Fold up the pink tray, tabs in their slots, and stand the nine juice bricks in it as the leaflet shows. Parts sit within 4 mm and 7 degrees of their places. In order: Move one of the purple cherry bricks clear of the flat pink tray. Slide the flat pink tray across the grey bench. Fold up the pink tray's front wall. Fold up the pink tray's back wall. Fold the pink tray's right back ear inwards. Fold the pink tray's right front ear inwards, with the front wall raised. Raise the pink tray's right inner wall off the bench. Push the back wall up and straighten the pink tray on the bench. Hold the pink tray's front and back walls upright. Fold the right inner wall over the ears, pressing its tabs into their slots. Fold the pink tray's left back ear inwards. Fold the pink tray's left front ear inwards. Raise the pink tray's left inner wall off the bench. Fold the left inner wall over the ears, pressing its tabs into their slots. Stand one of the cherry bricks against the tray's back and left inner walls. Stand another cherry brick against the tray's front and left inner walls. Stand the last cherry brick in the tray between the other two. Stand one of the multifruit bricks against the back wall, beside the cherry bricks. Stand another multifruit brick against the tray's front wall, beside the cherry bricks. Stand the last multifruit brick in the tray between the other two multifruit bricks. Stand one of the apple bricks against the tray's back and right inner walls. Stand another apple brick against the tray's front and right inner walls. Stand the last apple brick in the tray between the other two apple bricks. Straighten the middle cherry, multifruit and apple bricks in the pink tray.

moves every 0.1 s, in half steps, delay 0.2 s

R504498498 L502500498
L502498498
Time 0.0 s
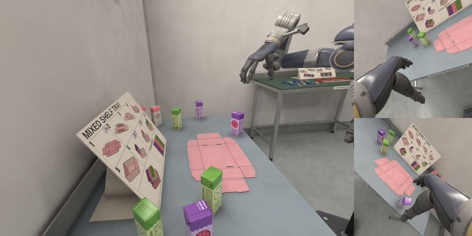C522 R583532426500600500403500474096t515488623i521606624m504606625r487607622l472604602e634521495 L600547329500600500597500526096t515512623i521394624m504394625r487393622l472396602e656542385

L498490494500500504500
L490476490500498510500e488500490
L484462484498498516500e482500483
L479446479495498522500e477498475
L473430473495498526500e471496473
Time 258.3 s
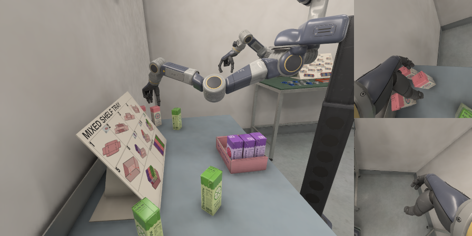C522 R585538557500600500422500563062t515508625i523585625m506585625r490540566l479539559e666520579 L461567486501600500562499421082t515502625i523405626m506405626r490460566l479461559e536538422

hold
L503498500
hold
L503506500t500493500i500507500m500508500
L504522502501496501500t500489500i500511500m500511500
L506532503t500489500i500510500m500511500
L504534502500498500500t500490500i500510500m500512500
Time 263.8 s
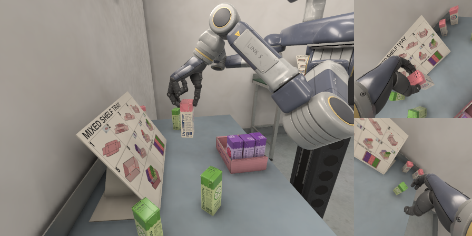C522 R515538464500600500400500499062t515508625i523585625m506585625r490540566l479539559e564520533 L505537372500600500598500481034t515481625i524432626m507432626r490457556l478458551e571537323

B506519568
B505517563
B505516557
B505515550
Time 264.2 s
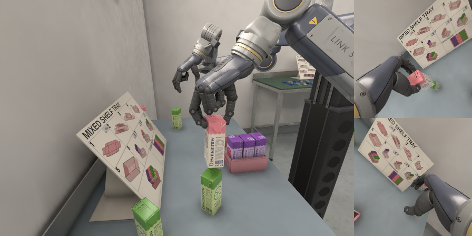C522 R508538426500600500403500476062t515508625i523585625m506585625r490540566l479539559e540520504 L520537333500600500600500504034t515481625i524432626m506432625r490457556l478458551e595537302

B504512543
B503510536
B502508528
B502506519
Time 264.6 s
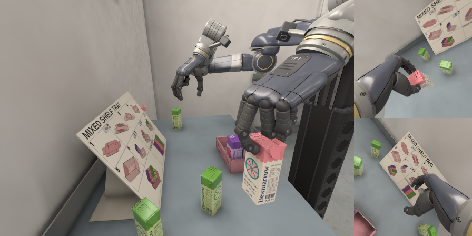C522 R509538399500600500408500461062t515508625i523585625m506585625r490540566l479539559e528520480 L535537309500600500598500520034t515481625i524432626m506432625r490457556l478458551e614537290

B501503511
hold
hold
hold
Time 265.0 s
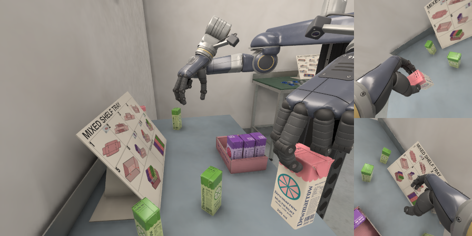C522 R510538388500600500411500455062t515508625i523585625m506585625r490540566l479539559e524520471 L542537300500600500596500526034t515481625i524432626m506432625r490457556l478458551e622537286

hold
hold
R488498523t500497500i500503500m500503500
R472498551500498500500t500490500i500510500m500510500
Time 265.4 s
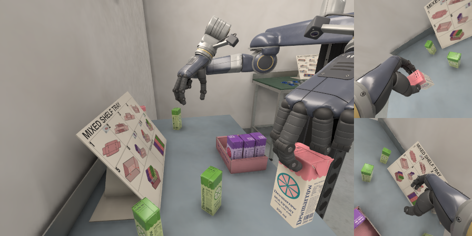C522 R510538388500600500411500455062t515508625i523585625m506585625r490540566l479539559e524520471 L542537301500600500596500526034t515481625i524432626m506432625r490457556l478458551e622537286

R457500577500496500500
R445500594500494500500e532524578
R439498605500494500500e540524582
R437498608500494500500e543526574
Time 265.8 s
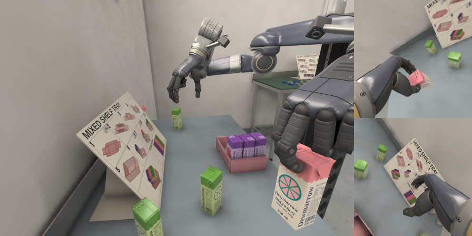C522 R504538398500600500411500454078t515500625i524594625m506593625r490540566l479539559e527524479 L542537300500600500596500526034t515481625i524432626m506432625r490457556l478458551e622537286

R435500609500494500500e542526561
R434502607500494500500e539524551
R431512603499494502500e534522538
R424522598499494502500e526520526
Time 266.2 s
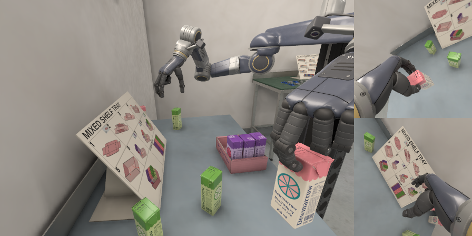C522 R492538418500600500413500450082t514498625i524595625m506595625r490540566l479539559e536529496 L542537300500600500596500526034t515481625i524432626m506432625r490457556l478458551e622537286

R419534590502496501500
R416546577502496501500
R412558565
R412566556501496503500
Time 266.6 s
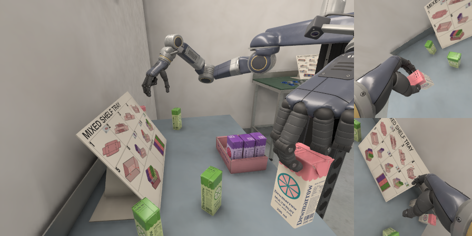C522 R472543443500600500416500446082t514498625i524595625m506595625r490540566l479539559e542534502 L542537301500600500596500526034t515481625i524432626m506432625r490457556l478458551e622537286

R417566548
R425562540501498503500e476496470
R443548528
R462532519501498503500
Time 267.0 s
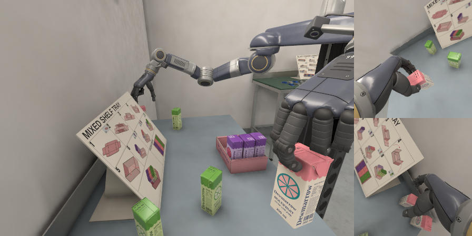C522 R455555455500600500417500444082t514498625i524595625m506595625r490540566l479539560e539537498 L542537300500600500596500526034t515481625i524432626m506432625r490457556l478458551e622537286

R476518512
R486510507
R495504502
R500500500500500500500
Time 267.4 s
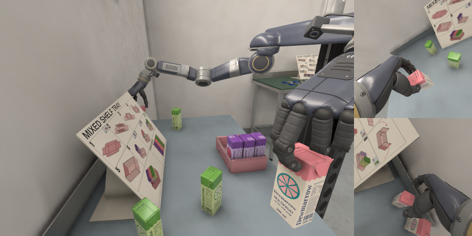C522 R442566462500600500418500443082t514498625i523595625m506595625r490540566l479539560e536535493 L542537301500600500596500526034t515481625i524432626m506432625r490457556l478458551e622537286

hold
hold
hold
hold
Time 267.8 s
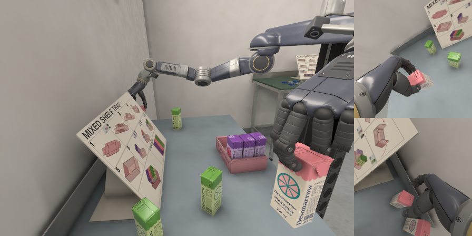C522 R441566462500600500418500443082t514498625i523595625m506595625r490540566l479539560e535535492 L542537301500600500596500526034t515481625i524432626m506432625r490457556l478458551e622537286

R502514501500496500500t501507500i500492500m500491500 L503498529500502500500
R503530499500490500500t501511500i500488500m500488500 L504500562500504500500
R503536499t500511500i500488500m500488500 L504500595500506500500e478478500
R502530501t500510500i500488500m500488500 L503500616500506500500t499487498e473460497
R504518502t500510500i500488500m500488500 L506500630500506500500e458446502
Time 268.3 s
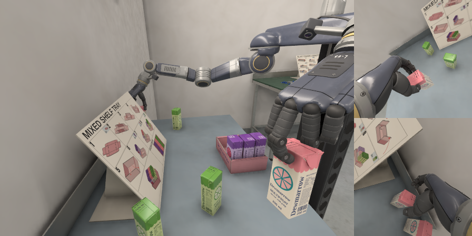C522 R441570462500600500420500440069t515504625i523588625m506587625r490540566l479539560e535536491 L542537307500600500597500525034t515481625i524432626m506433625r490457556l478458551e620537286

Rt500510500i500488500m500488500 L506500637500508500500e439446511
Rt500509500i500488500m500488500 L506500637502508501500e431436521
Rt500510500i500495500m500495500 L506502637502508501500e417438537
Rt500500499i500499500m500500499 L506502637500508500500e412430550
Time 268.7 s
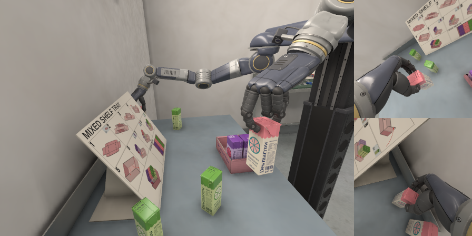C522 R441574462500600500421500439045t515515625i523574625m506574625r490540566l479539560e535539491 L542538331500600499598500521034t514481625i524432626m506432625r490457556l478458551e611526287

Rt500505499i500498499m500499499r500500499l500501499 L506502637503508499500e411436563
Rt501508498i499495498m500495498r500500497l501500498 L505500634502508501500e409454577
Rt501511498i499494498m500494498l501500497 L504500625502508501500e416466586
Rr500500497l501500497 L505500597t501487498e441468575
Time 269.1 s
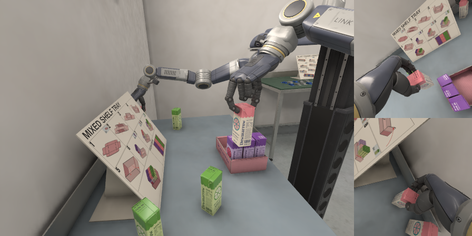C522 R441574462500600500421500439036t515518624i524569626m506570625r490540566l479539559e535539491 L543539366500600499599500513034t514481625i524432626m506432625r490457556l478458551e592511298

R503492499t500512498i500493499m500494498r500500497 L506500570502504501500e468464552
R505472498r500500497l500500498 L506498544e485470531
R509446493500496500500r500500497l500500498 L505496524
R525424487500488500500 L505498509500502500500
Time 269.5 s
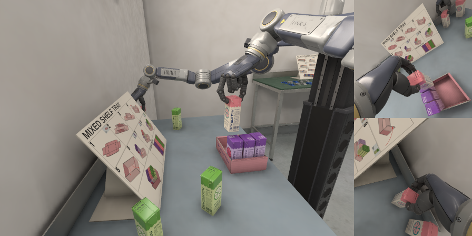C522 R441574463500600500421500439034t515520624i524569625m506569625r490540562l479539556e535538491 L543540389500600499600500509034t514481625i524432626m506432625r490457556l478458551e578503314

R543412479500478500500t501512498r500501497l500501498 L504498502
R558406476500472500500e506468518
R563406474500470500500e506464518
R556420476500472500500t502512498r499501499l500501499
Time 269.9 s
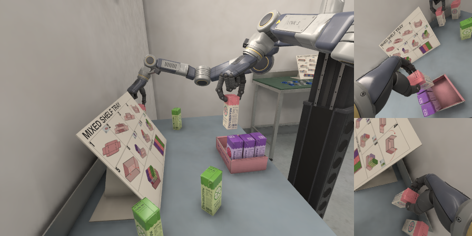C522 R446560460500600500427500432034t515519624i524568625m506569625r491540559l479539554e535534493 L544540392500600500600500508034t514481625i524432626m506433625r490457556l478458551e576501317

R545436480500478500500
R532454485500484500500
R522468490500490500500r500501499l500501499
R516478494500494500500
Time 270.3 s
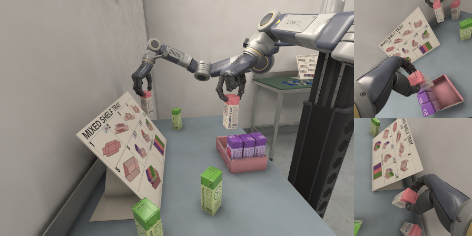C522 R457543455499600500442500419034t515519624i524568625m506569625r490542557l478541552e536527496 L544540392500600500600500508034t514481625i524432626m506433625r490457556l478458551e576501317

R511484494499496497500
R508490497
hold
hold
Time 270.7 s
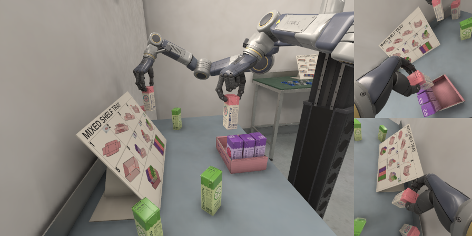C522 R460538454500600500446500416034t516519624i524568625m506568625r490542556l478542551e535525496 L544540392500600500600500508034t514481625i524432626m506433625r490457556l478458551e576501317

Lt502487498m500508497
hold
L503498497
R505496498
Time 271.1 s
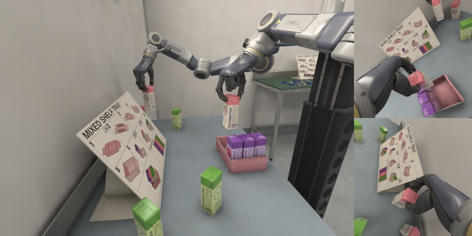C522 R460538454501600500447500415034t516519624i524568625m506568625r490542556l478542551e535525496 L544540392500600500600500508034t515481625i524432626m506433625r490457556l478458551e576501317

hold
hold
hold
L502510501
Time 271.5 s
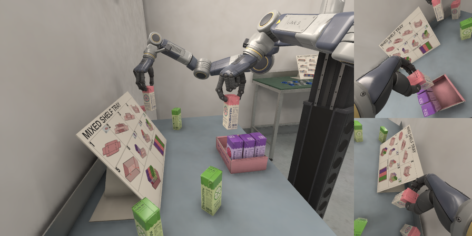C522 R461538454501600500447500415034t516519624i524568625m506568625r490542556l478542551e535525496 L544540392500600500600500508034t516481625i524432626m506433625r490457556l478458551e576501317

L499524502
L500536500
L505546498
L509552493e502522490
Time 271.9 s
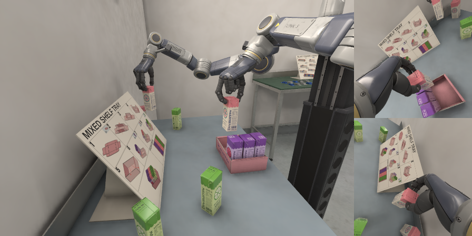C522 R461538454501600500447500415034t516519624i524568625m506568625r490542556l478542551e535525496 L543542392500600500600500508034t516481625i524432626m506433625r490457556l478458551e576502317

L512554492
R505496498501500503500 L511552494
L510550496501500503500
L505548498500500504500
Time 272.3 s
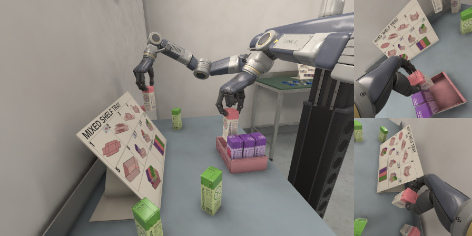C522 R461538454501600500447500415034t516519624i524568625m506568625r490542556l478542551e535525496 L544554391500600500600500508034t516481625i524432626m506433625r490457556l478458551e576508315

R503496499 L501546498500500506500e500520496
L498540499t500487498e499518497
L496536498500500504500e500518496
L497528497
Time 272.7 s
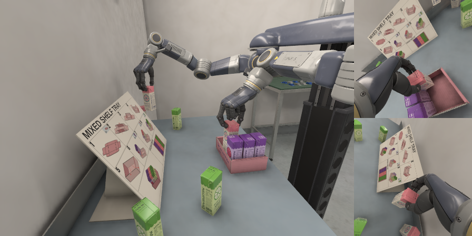C522 R461538454500600500447500415034t516519624i524568625m506568625r490542556l478542551e536525496 L544564391498600500600502508034t516481625i524432626m506433625r490457556l478458551e576514314

L501520498
L503512499
hold
hold
